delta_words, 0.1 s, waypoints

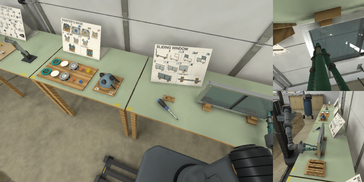R 841 765 346, 33 1 94, -82 50 29, 24. Base. Camera 880, 0 82 57, 100 0 0

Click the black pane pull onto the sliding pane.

R left 1 down 1 near 2 cw 1 close 24 B500500500
